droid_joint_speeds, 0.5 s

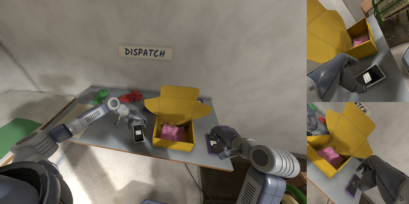R joints 29 9 -14 132 23 -95 -16, 422 -217 203, 20 5 -98, 95 22 21, 15, tips 15 26 124, 15 67 125, 7 44 74, -10 41 66, -22 39 59. L joints 55 65 -89 80 93 -61 -51, 509 189 92, -1 0 -100, -36 93 0, 82, tips 15 0 125, 21 -98 127, 4 -96 125, -12 -96 122, -28 -97 106. Torso joints 616. Base. Head 10 42. Camera 116 15 683, 73 13 -67, 17 -98 0

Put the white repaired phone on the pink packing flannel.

[0.00, 0.00, 0.00, 0.00, 0.00, 0.00, 0.00, 0.85, 0.000, 0.000, 0.000, 0.000, 0.000, 0.000, 0.000, 0.000, 0.000, 0.000, 0.000, 0.000, 0.000, 0.000, 0.000, -0.03, -0.16, -0.06, -0.17, -0.05, 0.10, -0.19, 0.14, 0.000, -0.006, 0.000, 0.000, 0.000, -0.001, 0.000, 0.000, 0.000, 0.000, 0.000, 0.000, 0.000, 0.000, 0.000, 0.001, 0.000, 0.000, 0.000, 0.00, 0.00]
